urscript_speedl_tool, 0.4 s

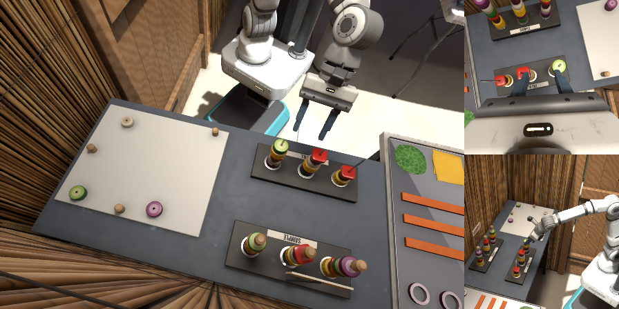R 216 481 312, -19 85 -50, -93 0 36, 52. Camera 665, 6 89 45, 100 -6 0

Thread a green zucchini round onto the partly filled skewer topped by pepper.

speedl(in_tool([0.092, 0.213, 0.068, -0.13, -0.01, 0.20]), a=5)
rq_move(134)
